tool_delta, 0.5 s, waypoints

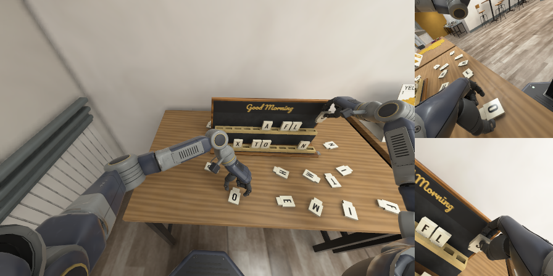R 520 403 521, 2 92 39, -1 -39 92, 5, tips 15 48 121, 21 67 126, 3 70 125, -10 40 66, -21 39 60. L 114 572 254, -8 97 -23, -94 0 33, 38, tips 15 -10 124, 16 -83 125, 7 -44 74, -10 -41 66, -21 -40 59. Base. Camera 1418, 0 72 69, 100 0 0

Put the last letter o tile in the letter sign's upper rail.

R503497521515497514495t500512495i499492498m500495498l500500499 L494501521t500500500i500500500m500500500r500500499l499500499 B500500500
